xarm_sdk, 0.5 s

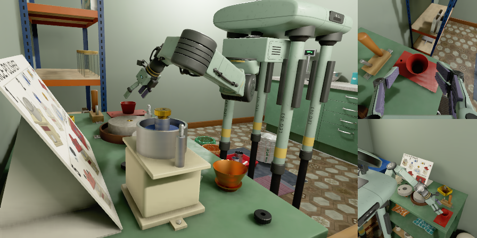R 460 -386 951, 20 -66 -72, -96 -28 0, 86. Base. Camera 965 590 1135, -60 -76 -26, -79 61 5
arm.set_servo_cartesian([460.1, -386.0, 950.6, -179.7, -43.6, -73.7])
arm.set_gripper_position(607)
base.move(0.0, 0.0, 0.0)

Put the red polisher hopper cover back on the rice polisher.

arm.set_servo_cartesian([468.5, -412.7, 921.1, -179.7, -43.6, -73.8])
arm.set_gripper_position(604)
base.move(0.1, 0.0, 0.0)
